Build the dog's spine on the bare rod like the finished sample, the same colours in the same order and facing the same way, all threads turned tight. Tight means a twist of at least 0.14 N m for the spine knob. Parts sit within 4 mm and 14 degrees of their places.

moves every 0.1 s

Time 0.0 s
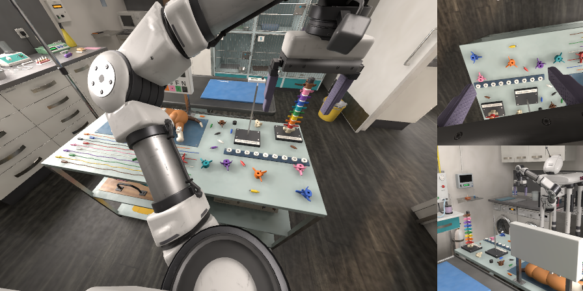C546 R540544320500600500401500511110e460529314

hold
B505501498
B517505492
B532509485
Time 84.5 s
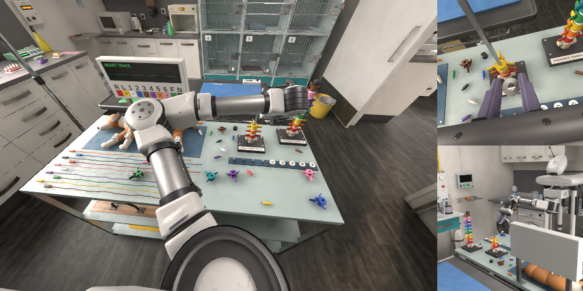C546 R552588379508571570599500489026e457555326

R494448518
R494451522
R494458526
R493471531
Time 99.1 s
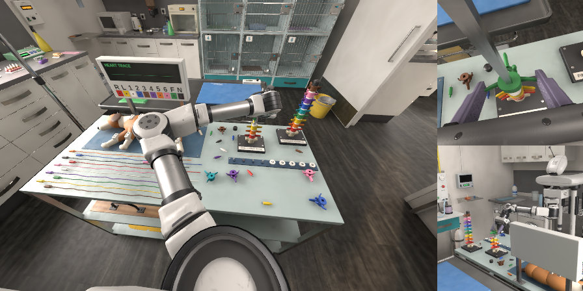C546 R547606400508571570599500488074e456568328

R500519500
R499512500
R500508500
R500503500500499500500
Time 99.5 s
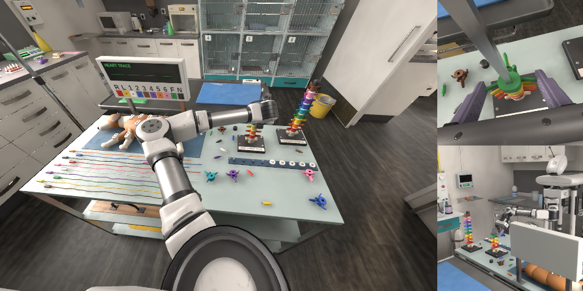C546 R546613400509571570599500488074e456571328

hold
hold
hold
R500500500500500500518
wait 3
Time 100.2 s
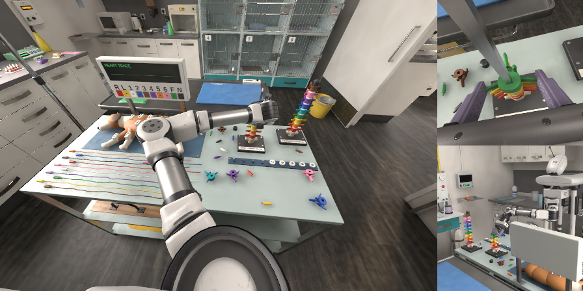C546 R547613400508571570599500489074e456571328

hold
hold
hold
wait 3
R499493493
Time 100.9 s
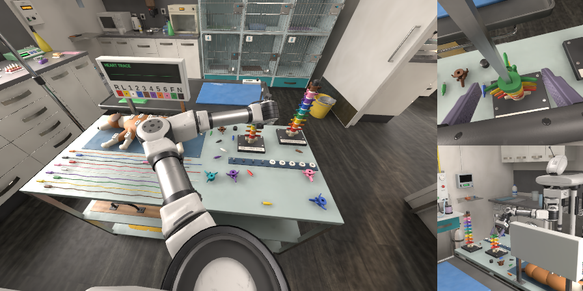C546 R547613400508571570599500489092e456571328

R498486485
R499480475
R501479469
R506488467
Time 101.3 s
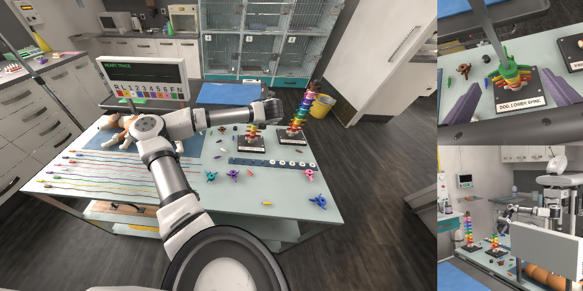C546 R546606391508571570599500489092e453567326

R511500467500500500460
R518515467500500500460
R522526467500500500460
R525533467
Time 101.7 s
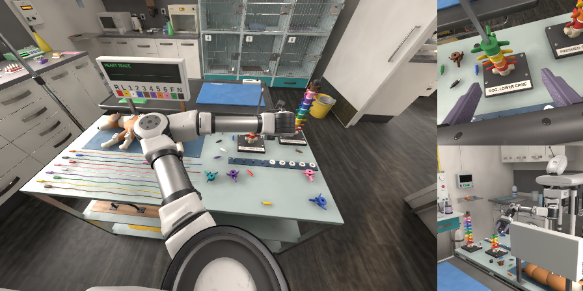C546 R553610377508570571599500489084e457568329

R526535467500500500460
R526536468499499500469
R525536471
R520538480
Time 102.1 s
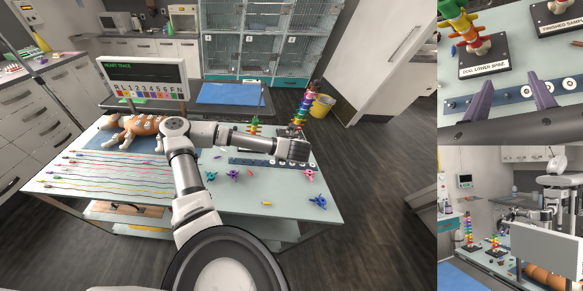C546 R563625363508571570599500490052e469576335

R515538490
R508533500
R504525505e507510501
R501513504e503502501
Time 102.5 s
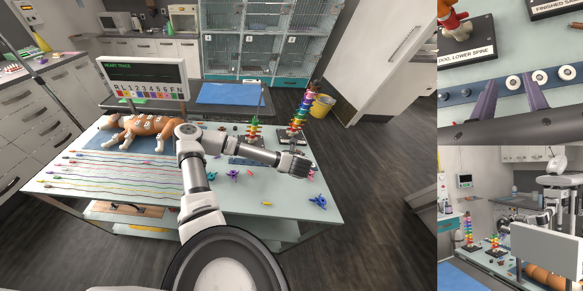C546 R568639362507571570599500490038e475583337

Re501499500
R500500500
hold
R500503500
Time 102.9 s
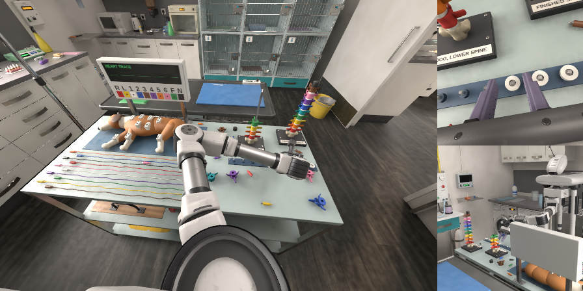C546 R568641362508571570599500490038e475583337

R501507504
R501513506
R500514506
R500511506501500500462
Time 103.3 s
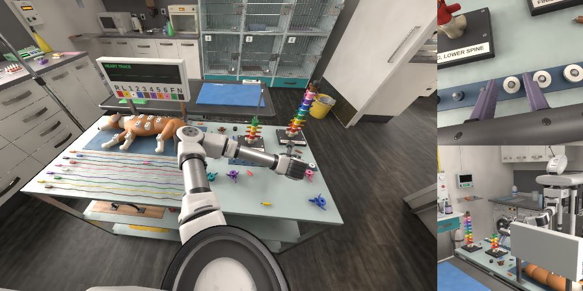C546 R568645364508571570599500490038e475586337

R500507504
hold
R500501500
hold
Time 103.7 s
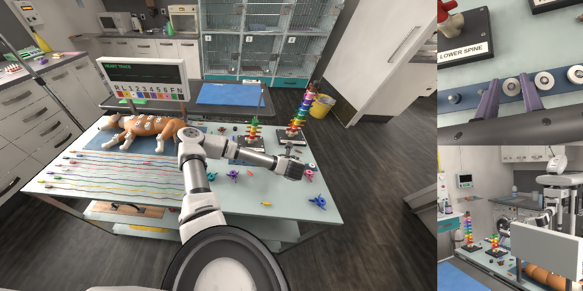C546 R568647365508570571599500490027e475587337

hold
hold
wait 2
R500490500
R500478500
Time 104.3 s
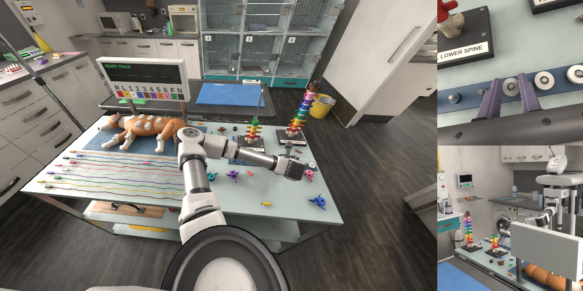C546 R568646365508570571599500490026e475586337

R499464502
R497454504
R494448508
R492446511e489468495
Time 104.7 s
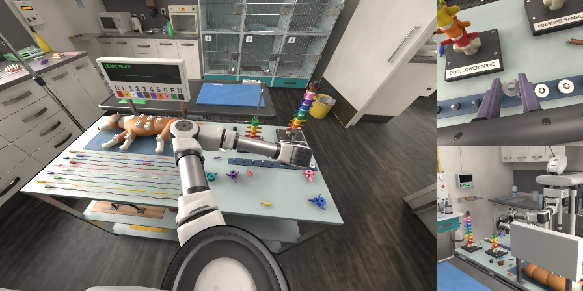C546 R567628367508571571599500490026e472577336

R491446513
R489447515
R488448517
R487448519
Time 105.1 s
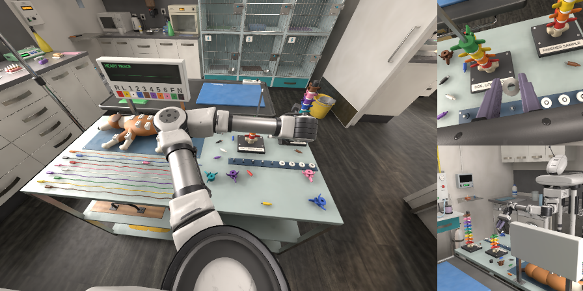C546 R562605373507571570599500490026e467565333

R487449518
R487449518
R487448518500500500500
R487449519
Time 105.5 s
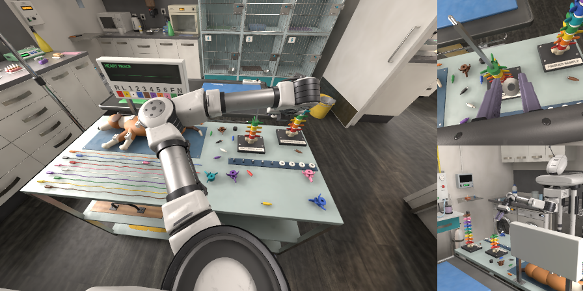C546 R557583381507571570599500490026e463556329

R486452522
R485457526
R484470531
R485484534
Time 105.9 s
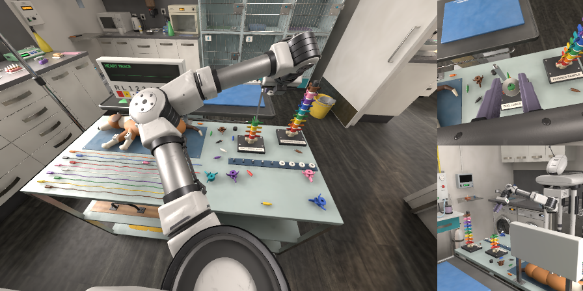C546 R551566391507571570599500490026e462550327

R487497531
R491503525
R495504514
hold
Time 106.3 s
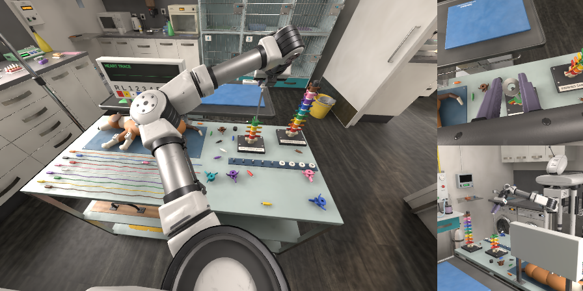C546 R547565402507571570599500490026e462552327

hold
hold
R500501500
R500503500
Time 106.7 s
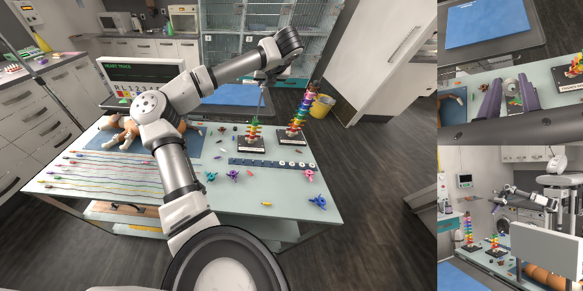C546 R547566402507571571599500490026e462552327

R500507500
R500511500
R500516500
R500522500
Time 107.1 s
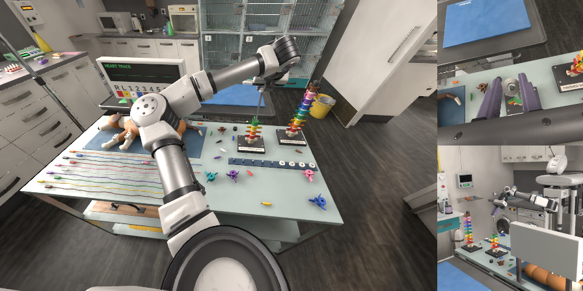C546 R547571402507570571599500490026e461554328

R500532500
R499542501
R500549500
R500551500
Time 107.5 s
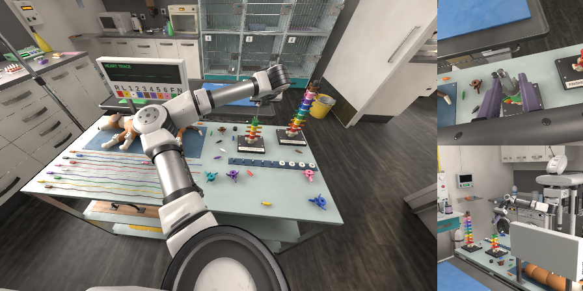C546 R547589402507571571599500490026e459562328

R500549500
R500543500
R500533500
R500522500
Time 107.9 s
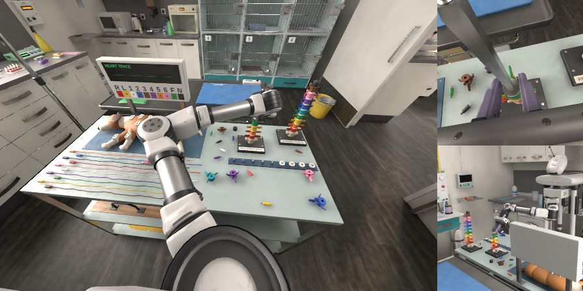C546 R547606402507571571599500490026e457571329

R499513500
R499508500
hold
hold
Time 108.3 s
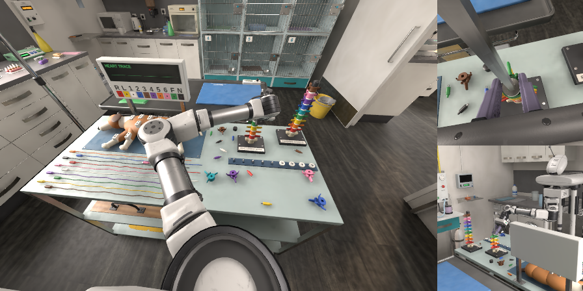C546 R546608402507571570599500490026e457573329

R500500500
hold
R500500500500500500514
hold
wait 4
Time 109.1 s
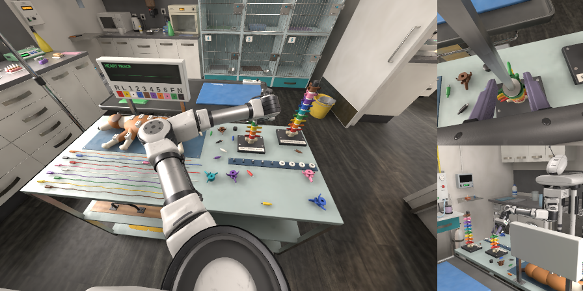C546 R546608402507571570599500490040e457573329

hold
hold
R499493493
R498486485
R494483476499502500500
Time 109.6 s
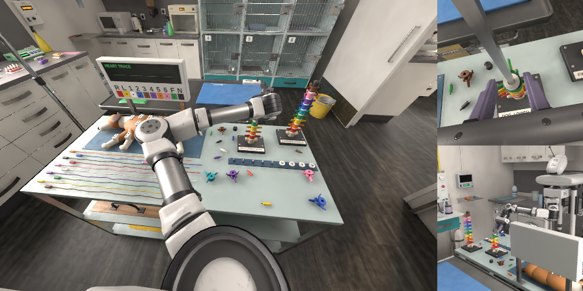C546 R546605397508571570599500489040e456571328

R488486471498504500500
R478496467496507501500
R469508465495510501539
R464519466494512501500
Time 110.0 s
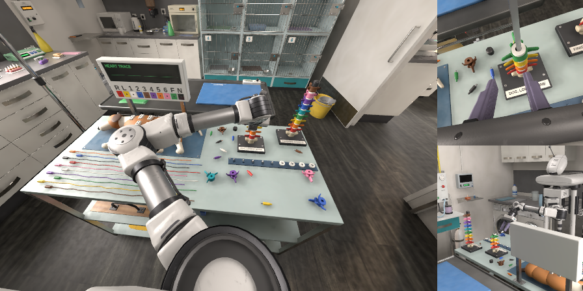C546 R536605384515574565598500478040e443571320

R462525468494513501500
R463529471493513502500
R465530474493512502500
R470526479495510502500
